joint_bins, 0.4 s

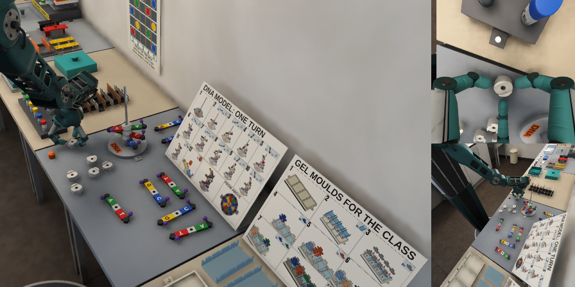R joints -48 29 44 32 -97 53, 303 337 14, 0 0 -100, 99 -13 0, 45, tips 0 -31 136, 27 15 136, -27 16 136. Torso joints 799. Base. Camera -36 -939 1016, 48 63 -61, 83 -56 8

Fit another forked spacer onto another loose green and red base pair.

128 132 115 128 136 123 55 128 132 128 124 126 128 132 126 128 128 128 128 128
